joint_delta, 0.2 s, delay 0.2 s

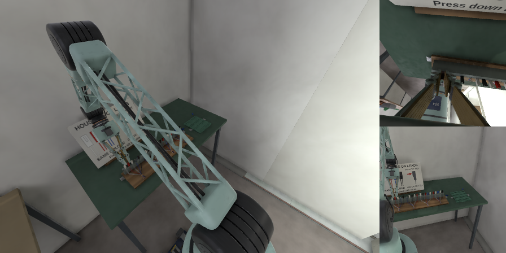R joints 2 58 88 0 74 -2, 681 -31 91, -65 2 -76, -1 -100 -2, 10. Torso joints 181. Camera 34 145 820, 49 -58 -64, -76 -64 0

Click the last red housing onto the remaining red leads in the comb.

R500492510500487500490
